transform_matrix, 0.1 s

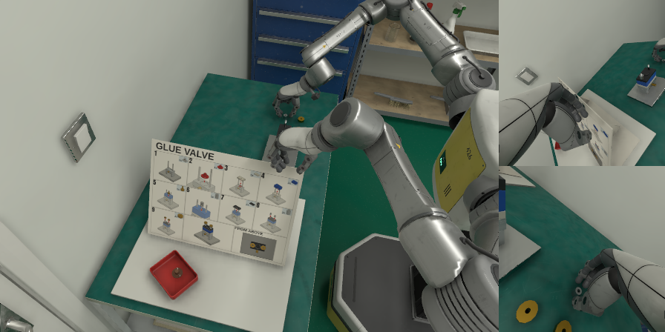R 625 -344 26, 0 0 -100, 100 -2 0, 25, tips 15 30 134, 26 72 136, 6 71 135, -11 43 71. L 551 170 318, 0 1 -100, -95 30 0, 24, tips 15 -30 134, 25 -71 135, 6 -71 135, -11 -72 131. Base. Camera 537 730 963, 13 -63 -77, -97 -23 2
right matrix: 0.016 1.000 -0.003 0.625 1.000 -0.016 0.002 -0.344 0.002 -0.003 -1.000 0.026; gripper: 0.025; thumb: 0.015 0.030 0.134; index: 0.026 0.072 0.136; middle: 0.006 0.071 0.135; ring: -0.011 0.043 0.071
left matrix: -0.305 -0.952 0.003 0.551 -0.952 0.305 0.005 0.170 -0.006 -0.001 -1.000 0.318; gripper: 0.024; thumb: 0.015 -0.030 0.134; index: 0.025 -0.071 0.135; middle: 0.006 -0.071 0.135; ring: -0.011 -0.072 0.131
base: 0.000 0.000 0.000

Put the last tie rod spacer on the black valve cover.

right matrix: 0.016 1.000 -0.003 0.625 1.000 -0.016 0.002 -0.344 0.002 -0.003 -1.000 0.018; gripper: 0.026; index: 0.026 0.071 0.136; middle: 0.006 0.072 0.135
left matrix: -0.304 -0.953 0.002 0.551 -0.953 0.305 0.004 0.170 -0.004 -0.001 -1.000 0.317; thumb: 0.016 -0.030 0.134
